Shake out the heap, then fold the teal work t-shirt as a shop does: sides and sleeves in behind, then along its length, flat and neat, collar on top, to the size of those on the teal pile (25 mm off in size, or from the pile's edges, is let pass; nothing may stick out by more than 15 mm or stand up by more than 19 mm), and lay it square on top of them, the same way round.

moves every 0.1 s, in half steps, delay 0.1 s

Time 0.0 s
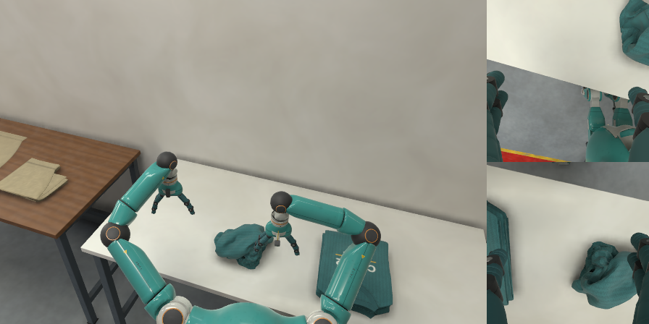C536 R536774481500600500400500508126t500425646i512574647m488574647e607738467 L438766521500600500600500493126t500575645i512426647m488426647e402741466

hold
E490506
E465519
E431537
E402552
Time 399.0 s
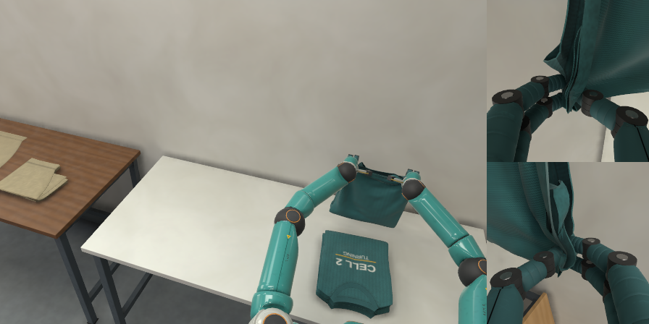C536 R663734535535547581519412543000t500489646i512505647m488505647e669722419 L614734557535547581481588457002t500512645i512491646m488493648e541714456

hold
hold
hold
hold
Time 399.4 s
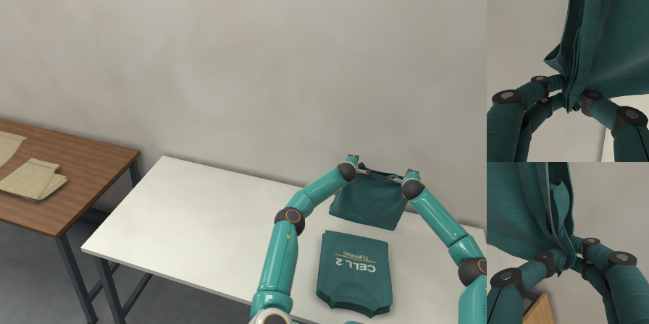C536 R663734535535547581519412543000t500489646i512505647m488505647e669722419 L614734557535547581481588457002t500512645i512491646m488493648e541714456

hold
hold
hold
hold
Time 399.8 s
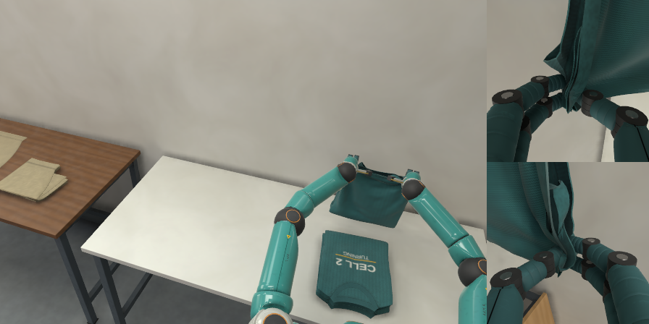C536 R663734535535547581519412543000t500489646i512505647m488505647e669722419 L614734557535547581481588457002t500512645i512491646m488493648e541714456

hold
hold
hold
hold
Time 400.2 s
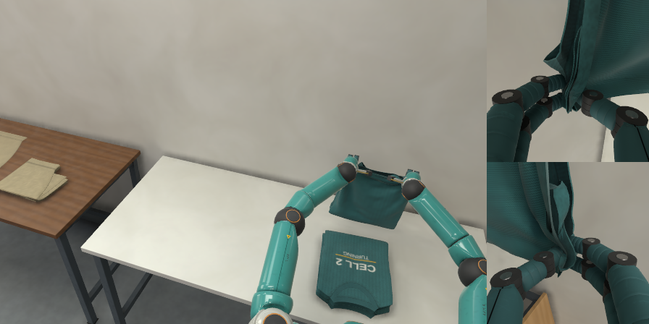C536 R663734535535547581519412543000t500489646i512505647m488505647e669722419 L614734557535547581481588457002t500512645i512491646m488493648e541714456

hold
hold
R500506500 L500508500
R501516502 L500518500498500501500
R501528502498500501500e500506500 L501528502
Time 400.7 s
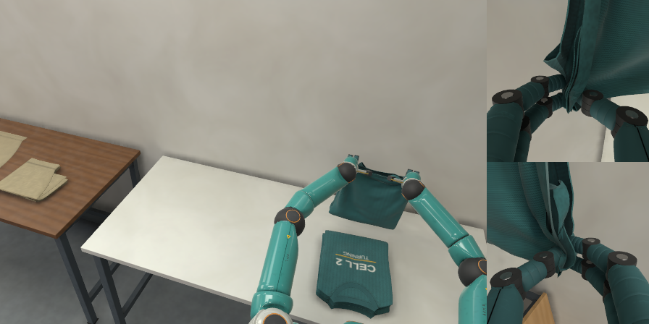C536 R663734535535547581519412543000t500489646i512505647m488505647e669722419 L614734557535547581481588457002t500512645i512491646m488493648e541714456

R501534502 L501532502498500501500
R501534502498500501500 L501536502498500501500
R501538502496500501500 L501538502
R501534502 L499534502499500502500
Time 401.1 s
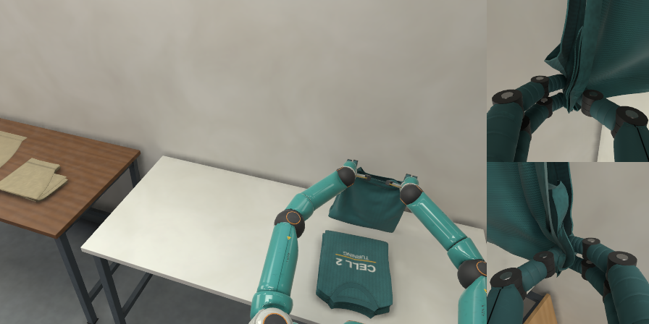C536 R664741536535548580519412544000t500489646i512505647m488505647e669725419 L614741557535549580481587455002t500512645i512491646m488493648e541717457

R500534500498500501500 L498534501
R499536498496500501500 L499538498496500501500
R499538496497498503500 L499538496496498501500
R498536494497498503500 L498534492496498501500
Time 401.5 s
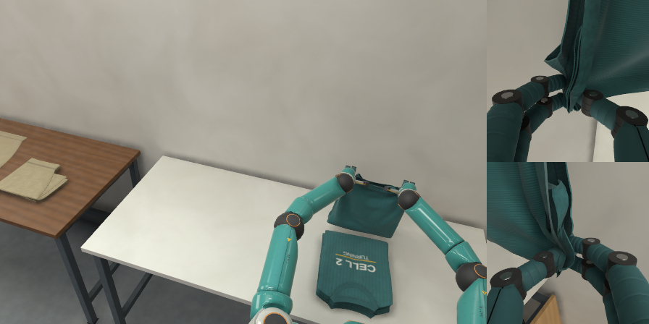C536 R664749536535550579520414546000t500489646i512505647m488505647e669729419 L614749557534550579480586454002t500512645i512491646m488493648e541720457

R500532492496498501500 L496532487494498502500
R497520489496498501500 L495520483
R495510485496498501500 L492510480497498503500
R494506479496498501500 L490504474
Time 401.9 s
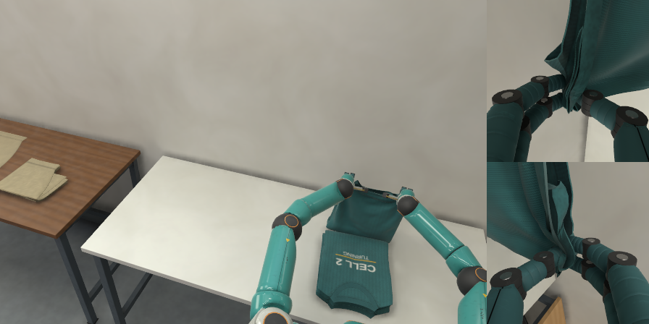C536 R663756534532553578520415549000t500489646i512505647m488504647e672732418 L613756555533553578480585451002t500512645i512491646m488493648e539722458

R491506471496498501500e527496486 L490502467498498501500
R490504466e531494484 L487504464496498501500
R489500464498498501500 L486502460496498501500
R489500464496498501500 L486502460496498501500
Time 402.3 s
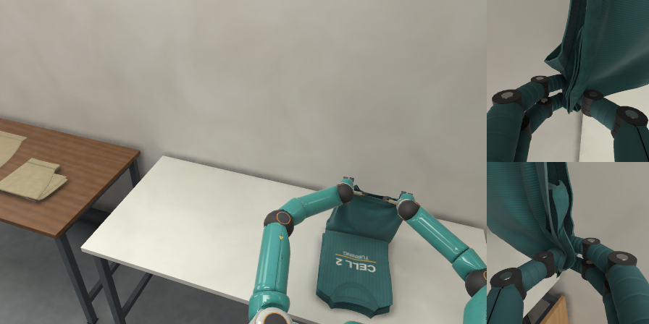C536 R661757528531555578520416551000t500489646i512505647m488504647e677732415 L611757548531555578480583449002t500512645i512491646m488493648e533718459

R489502464496498501500 L488502460496498501500e474478495
R490504466496498501500 L489504464
R491506469 L490504466498498501500
R489512472498498501500 L488514468
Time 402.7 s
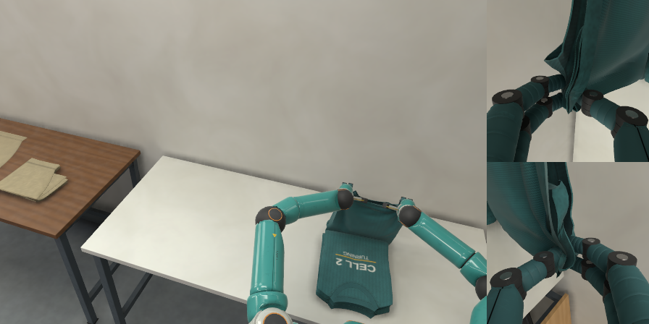C536 R659758520529557577520418553000t500489646i512505647m488504647e682731412 L608757540530557577480582447002t500512645i512491646m488493648e526714458

R492512473498498501500 L489514470496498501500
R492514473498498501500 L489514472
R490518474498498501500 L491516471498498501500
R493522475498498501500 L489522472
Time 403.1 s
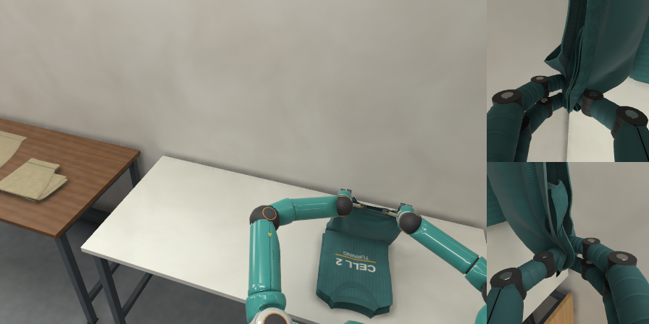C536 R657761514528558577520418554000t500489646i512505647m488504647e686733409 L605761533528558576480581445002t500512645i512491646m488493648e522714458

R491522476498498501500 L489522472499498502500
R491524476498498501500 L489524472
R493524475498498501500 L491524471498498501500
R493524477 L490524474
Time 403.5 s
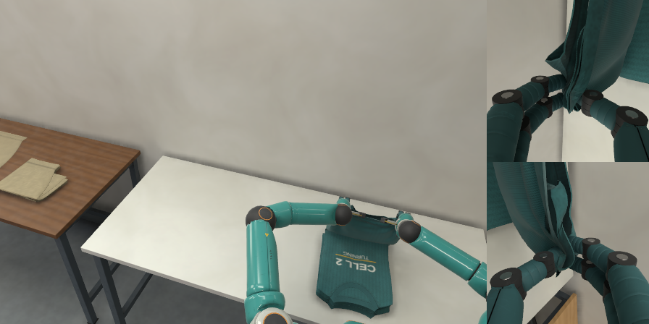C536 R654766509526559576519419556000t500489646i512505647m488504647e688735407 L603766527526559576480581444002t500512645i512491646m488493648e519714458

R493522475498500501500e510504491 L490522474498498501500
R491522476e510502491 L490524474
R491522476 L492522473
R493526475498500501500 L493524475
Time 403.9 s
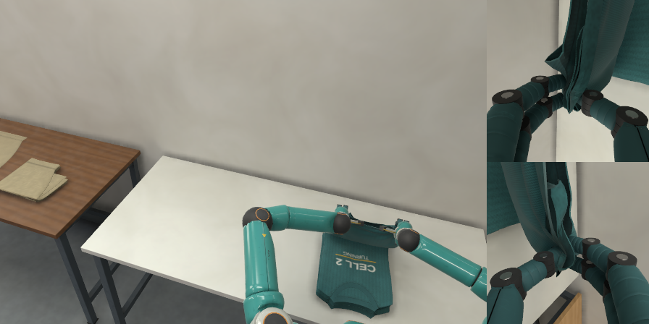C536 R653770504526560576519420556000t500489646i512505647m488504647e691737405 L601771521525560576481580443002t500512645i512491646m488493648e517716458

R493524475 L491524476
R492524473 L491524476
R490526474 L491526476
R493526475 L493524475
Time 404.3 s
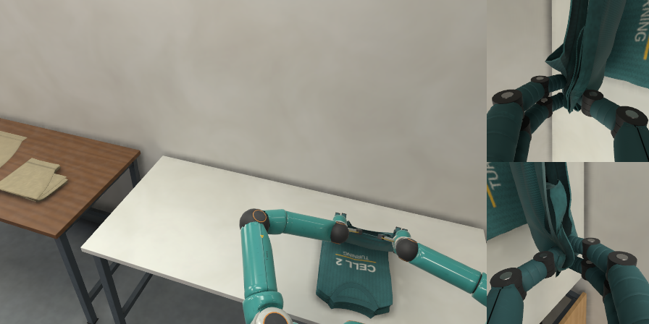C536 R651776498525560576520420557000t500489646i512505647m488504647e692740403 L599776515525560576481580443002t500512645i512491646m488493648e514718458

R493524477 L493524475
R494520481 L494520481
R495516485 L496516487
L498508492
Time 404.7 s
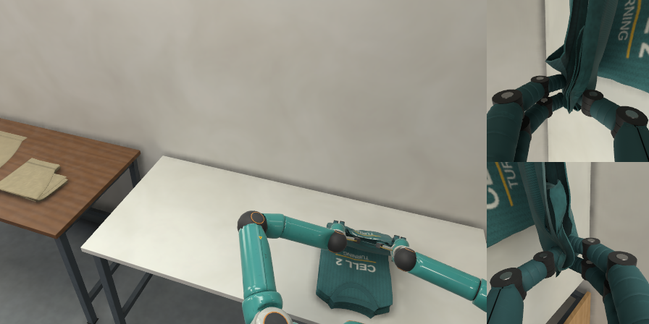C536 R649781493525560576520420557000t500489646i512505647m488504647e694743402 L598781510525560576481580443002t500512645i512491646m488493648e513720458

R499502498
hold
hold
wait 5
R498504494 L498504494
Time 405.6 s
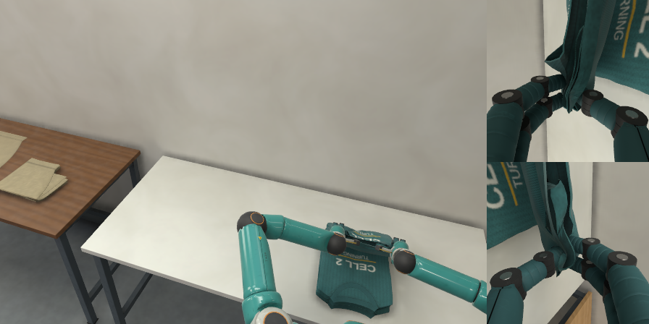C536 R649782492525560576520420557000t500489646i512505647m488504647e694744401 L597782509525560576481580443002t500512645i512491646m488493648e513721459

R497512489 L497510489
R495518483 L495518483
R494522479 L492524480498500501500
R493524477 L491526478
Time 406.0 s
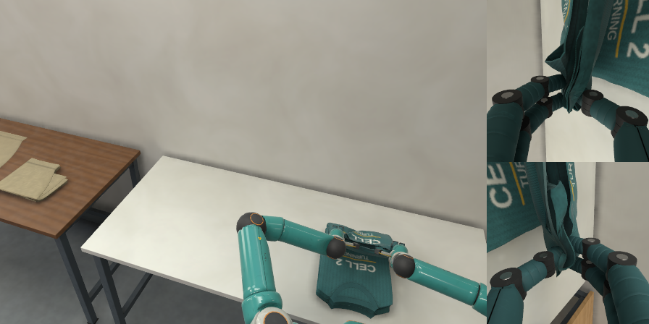C536 R648785489525560575520420557000t500489646i512505647m488504647e694745401 L597785507525560576481580443002t500512645i512491646m488493648e512722459

R493524477498500501500e503506495 L493524477
R493524477e503506497 L493524477
R492522480 L493524477
R491526478498500501500 L491526478498500501500
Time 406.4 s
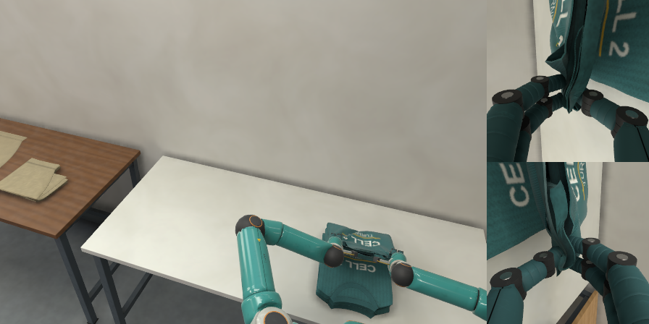C536 R647790484525561575520421558000t500489646i512505647m488504647e695747400 L595791502525561575481579442002t500512645i512491646m488493648e512725459

R491522478 L493522477
R493526477 L491524478498500501500
R493526477498500501500 L493526477
R493524477 L491524478
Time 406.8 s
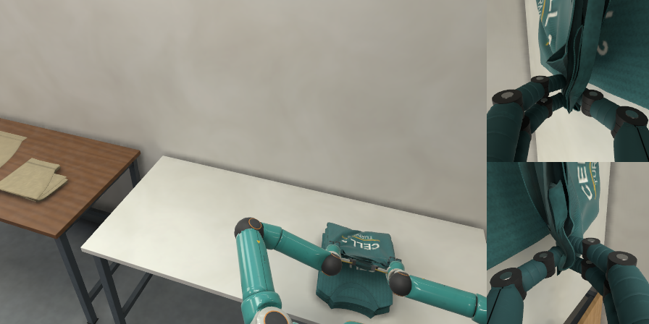C536 R645796480525562575520421558000t500489646i512505647m488504647e695751398 L593796497525562575480579441002t500512645i512491646m488493648e511728459

R493526477498500501500 L493526475498500501500
R494526479 L493526477
R491526478 L494526479498500501500e504510501
R491524478498500501500 L491526478
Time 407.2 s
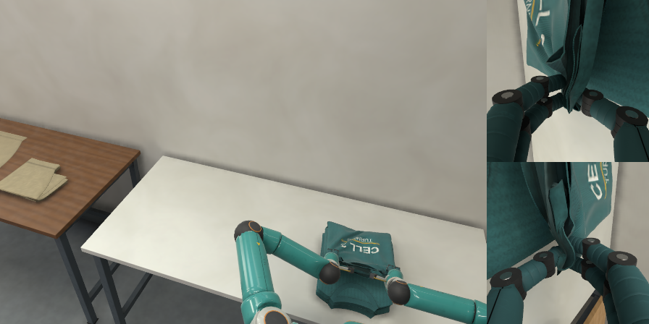C536 R643801475525562574520422559000t500489646i512505647m488504647e696755397 L592802492525562574480578441002t500512645i512491646m488493648e511732459

R493524477 L491524478498500501500
R493526477498500501500e499510496 L491524478
R492524480498500501500 L494522479498500501500
R493518483498500501500 L495520483
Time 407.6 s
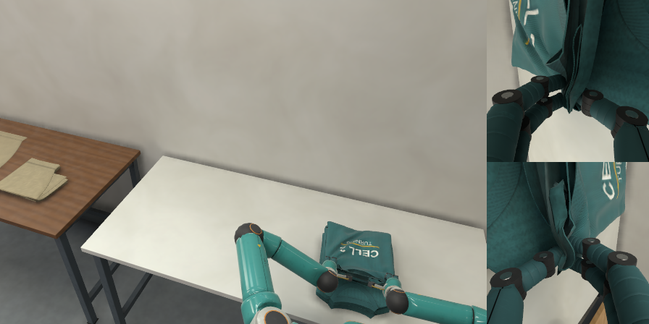C536 R642807470524563574520423560000t500489646i512505647m488504647e695758396 L590807487525563573480577440002t500512645i512491646m488493648e511735459

R496516487 L496516487498500501500
R500508492498500501500
L499502496
R500498500
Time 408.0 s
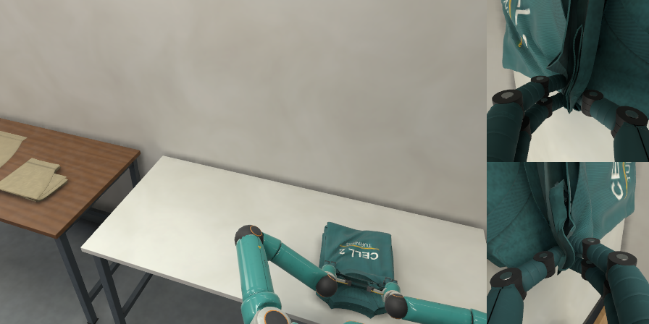C536 R641810467524564573521423561000t500489646i512505647m488504647e695760395 L589809485524564573480577439002t500512645i512491646m488493648e511737459

hold
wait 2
R500498500t500515493i500490495m500489495 L500498500498500501500t500487494i500508496m500512494
R500496500498500501500t500506496i500499497m500499497 L500494500496500501500t500495498i500501499m500502497
R499494498494500502500t500495499i500510499m500511499 L499494498494500502500t500505500i500493500m500492499
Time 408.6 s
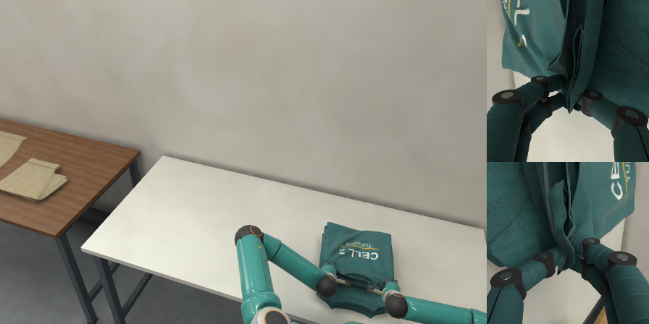C536 R641809468524564573521424561000t500489646i512505647m488504647e695760395 L589809485524565572480576439003t500512645i512491646m488493648e511737459

R498494494494500502500t500491500i500513500m500514500 L498494494494500502500t500508500i500491500m500489499
R497498490494500502500t500490501i500513501m500514501 L497496490494500502500t500509500i500491500m500489499
R495500485494500502500t500494500i500507500m500508500 L496498487m500493500
R492500481496500501500t500499500i500502500m500503500 L495500483496500501500t500502500i500498500m500498500
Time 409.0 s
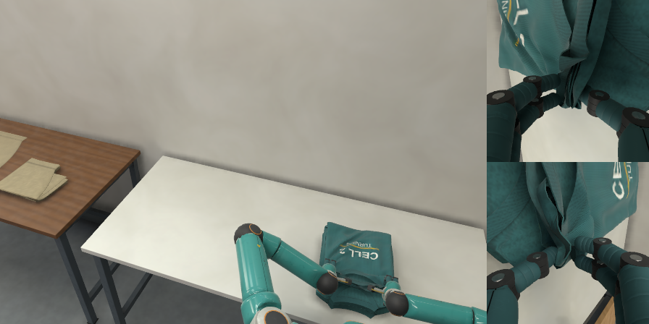C536 R640808466523568570522426564018t500481646i512517646m488517647e695759395 L589808483523568570479574436019t500519645i512483646m488483646e510735459

R494500479496500501500 L492500480495500504500t500499500
R492500480494500502500m500499500 L492498480t500497499i500502499m500502499
R494498479 L492500480496500501500t500492497i500506498m500506498
R494498479496500501500 L494500479496500501500t500489496i500509497m500509497
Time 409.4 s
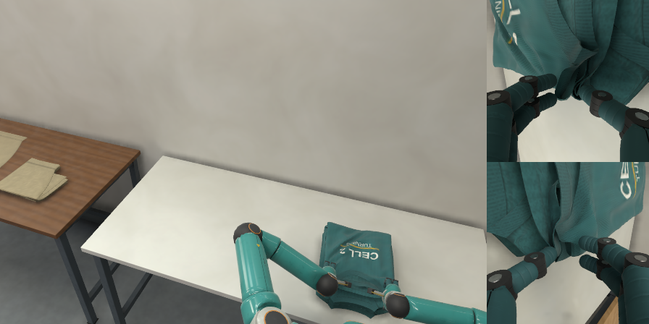C536 R639808462523570568522429566022t500480646i512519646m488520647e696759395 L587808479522570568477571434022t500520645i512481646m488481646e510734459

R494498481496500501500e501494502 L494498481496500501500i500507498m500507498
R493498483496500501500 L495496483496500501500t500506503i500496502m500495502
R493496483496500501500 L493496483496500501500i500493503m500493503
R494496481496500501500 L494496481496500501500
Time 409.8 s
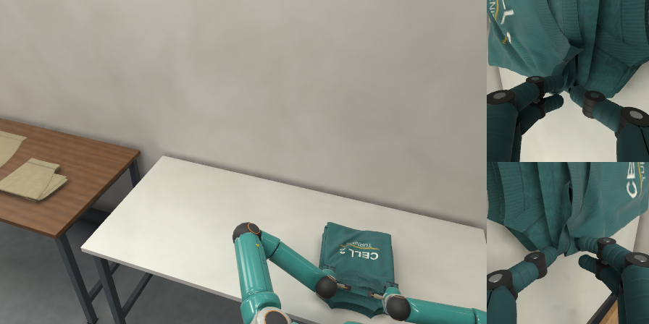C536 R637808458522572566523431568022t500480646i512519646m488519646e696758395 L586808475522572566477569432008t500512642i512487644m488487644e509734459

R494496481496500501500 L494496481496500501500
R496496487 L496496487
R497498490498500501500 L497496490498500501500
hold
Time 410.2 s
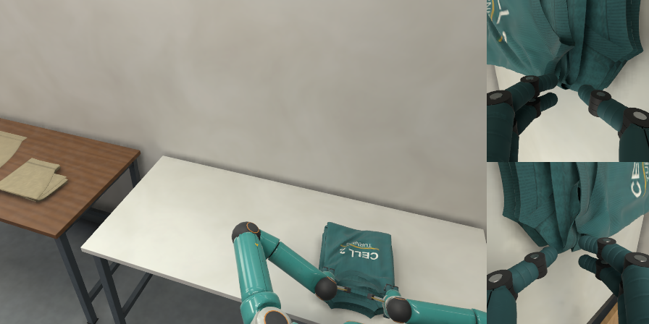C536 R636807454521574564523432570022t500480646i512519646m488519646e696758395 L585807471521574564476567430021t500520646i512481647m488482647e509733459

R499500498
hold
hold
R498490501497500503500t500491500i500508500m500509500 L500492500496500499500t500508500i500492500m500492500
R499478502495498506500t500483500i500517500m500517500 L500480500493500498500t500517500i500483500m500483500
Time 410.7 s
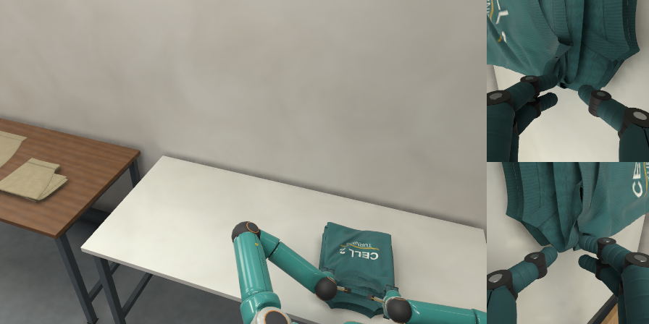C536 R636807453521574563524433571022t500480646i512519646m488519646e696758395 L584807471521575563476567429022t500520646i512481647m488481647e509733459

R499466504494498508500t500476500i500524500m500524500 L501466502489500497500t500523500i500477500m500476500
R499462504491498511500t500474500i500527500m500526500 L502462501484500496500t500526500i500474500m500473500
R498458509491496513500t500473500i500527500m500527500e513462496 L503458503484498496500t500525500i500473500m500473500
R499458511491496513500t500473500i500526500m500526500 L503458503484498494500t500525500i500473500m500476500
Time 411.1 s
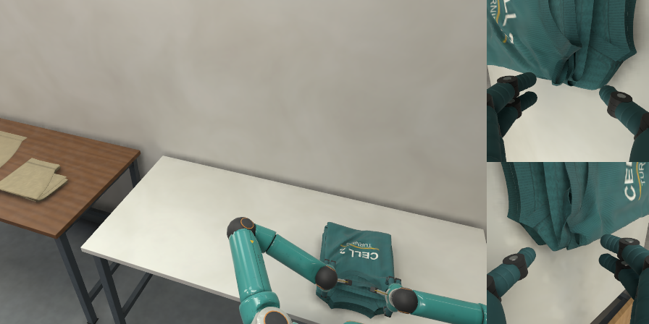C536 R635799454514579559527439575077t500452646i512546647m488546647e698754395 L585800471523579556478560423076t500547646i512455647m488454647e505727458

R499458511489498514500t500477499i500519500m500520500 L506458505484500494500t500523499i500476499m500476499
R498458509489498514500t500487499i500513500m500512500 L504458505484500494500t500515499
R499458511491496513500i500508499m500508499 L504458505484500494500e484464488
R500460513491496513500t500498500 L506460507484500494500t500503500i500498500
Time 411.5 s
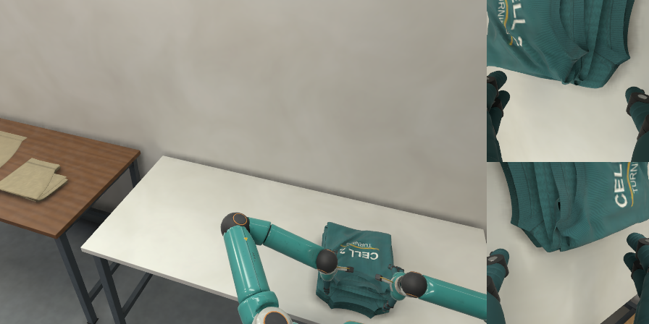C536 R635790456505584554531448579126t500426646i512571647m488571647e700747394 L586790471526585546481552416126t500573645i512427646m488427647e500720456

R498460513491496513500 L506460507486500496500
R498460513493496512500 L506460507486502494500
R500462515493498512500 L507462508488502493500
R499464517495498512500 L508464512489502493500
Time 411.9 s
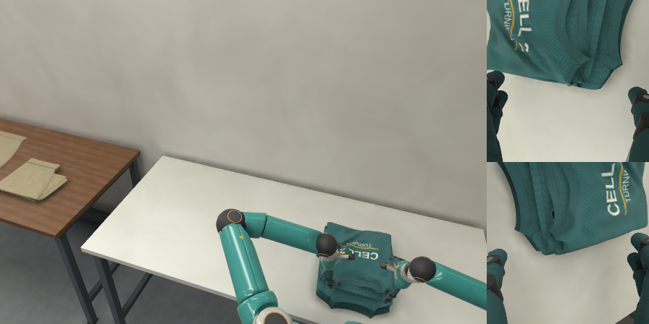C536 R634782459495587549534456583126t500425646i512574647m488574646e702742393 L587782473530588537483543411126t500575646i512426647m488426646e497714453

R499464519495496512500 L508464514489504493500
R500464521495496512500 L509464516488504493500
R498464521495498512500 L512464517488502493500
R499464523495498512500 L512464519489502493500
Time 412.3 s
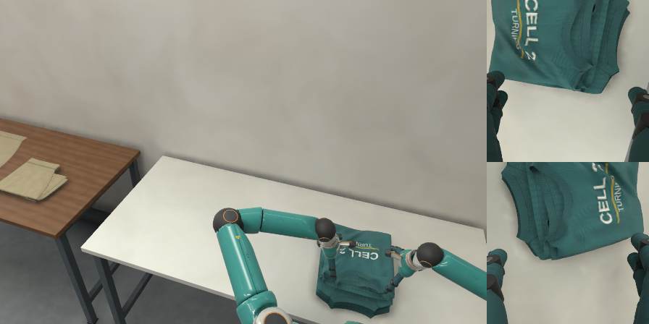C536 R634774463486588545536462585126t500425646i512574647m488574646e702739393 L589774476535589528483536408126t500575646i512426647m488426646e495711452

R499464525495498512500 L513464521489504493500
R500466527495496512500 L513466523488504493500
R500466527495496512500 L516466525488502493500
R500466529495498512500 L516468526489502493500
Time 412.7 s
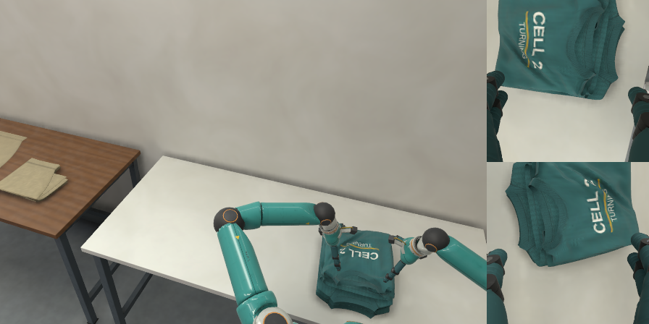C536 R634766469477588541537469588126t500425646i512574647m488574646e700737395 L592766480541589520482529406126t500575646i512426647m488426646e496711452

R500468529495498512500 L516468526489504491500
R500470529495498512500 L516470526489502491500
R501474525497498509500 L513476523492502494500e518496503
R499482519498498507500 L511482516495502497500
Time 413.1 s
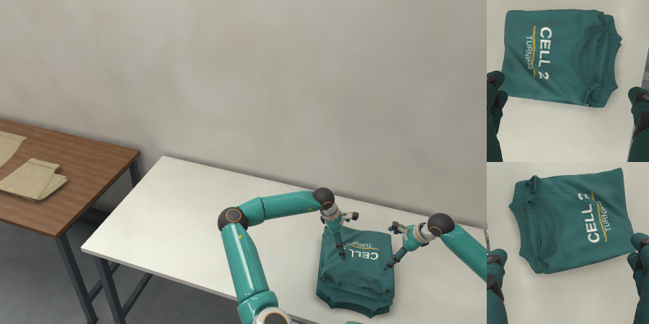C536 R633759475469587537538476589126t500425646i512574646m488574646e698735399 L596759486546588512482522404126t500575646i512426647m488426646e498712453

R501490510 L507488508498500499500
R501500502 L501500502498500499500
hold
hold
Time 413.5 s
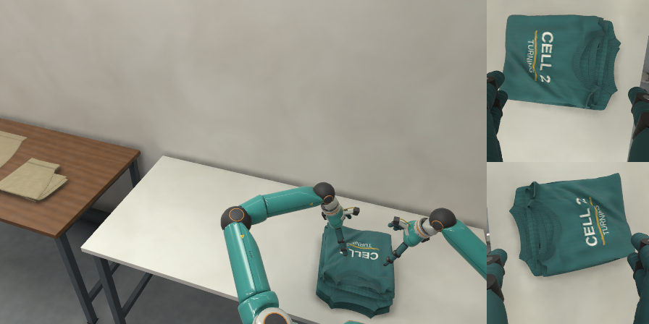C536 R634758477467587536538477590126t500425646i512574647m488574646e696734400 L597758487547588509482520404126t500575646i512426647m488426646e501711454

R501506498502500499500t500505500i500496500m500495500 L499506498502500501500t500496500i500504500m500504500
R502514493501500498500t500512500i500488500m500488500 L499514496503498503500t500488500i500512500m500512500
R503522489502502493500t500511500i500488500m500488500 L496522493506498505500i500512500m500512500
R502526487502502491500t500510500i500489500m500489500 L493528490507498504500t500490500i500511500m500511500
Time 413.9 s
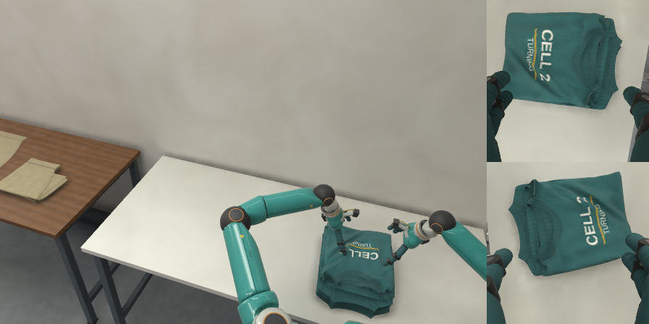C536 R634759476468587537538476589115t500433646i512565647m488565647e697735399 L597759487546588511482521404115t500567646i512435647m488434647e500711454

R504528484502502493500t500507500i500489500m500489500 L491530490507498504500t500493500i500511500m500511500
R504526486504502493500t500506500i500489500m500488500 L493530490507498504500t500494500i500511500m500511500
R504528486504502493500t500505499i500489500m500489500 L493528492506498507500t500495500i500511500m500511500
R503528489502502493500t500506499i500489500m500489500e508500491 L493528492506500507500t500494500i500511500m500511500
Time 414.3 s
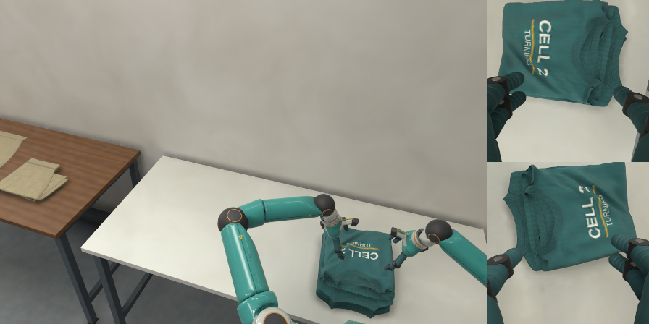C536 R635765473474588540538471588092t500442646i512552647m488551647e699737397 L595766485543589517483526405093t500558646i512448647m488448647e498712453

R503528489502502491500t500508500i500488500m500488500e508500493 L495528491507500504500t500493500i500511500m500511500
R505526488502502491500t500509500i500488500m500488500 L493528492507498504500t500492500i500511500m500511500
R503526489502502493500t500509500i500488500m500488500 L493528492506498507500t500491500i500512500m500512500
R503524491504500493500t500509500i500488500m500488500 L496524493508498506500t500491500i500512500m500512500
